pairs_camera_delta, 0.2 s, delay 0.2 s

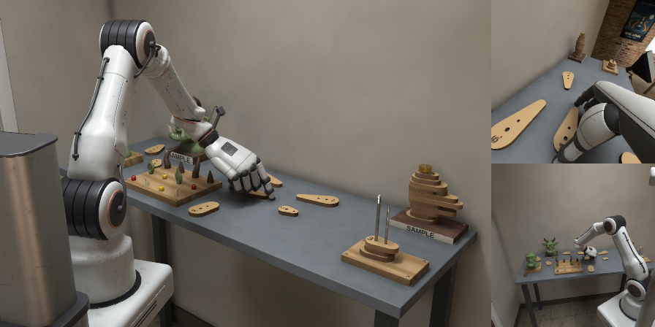R 16 78 1627, 24 77 59, 78 20 -59, 88, tips 22 -8 177, 21 140 178, 9 62 100, -14 58 89, -30 57 80. Base. Camera 1513, -1 -94 -35

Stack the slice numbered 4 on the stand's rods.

position x=-1 y=+0 z=+0 rotation rx=+0.0 ry=+0.0 rz=+0.1 grip=-22 thumb thumb_x=-1 thumb_y=+9 thumb_z=+2 index index_x=+0 index_y=-10 index_z=+2 middle middle_x=+0 middle_y=+0 middle_z=-7 ring ring_x=+0 ring_y=+1 ring_z=-7 little little_x=+0 little_y=+2 little_z=-5 | base forward=+0 left=+0 turn_left=+0.0
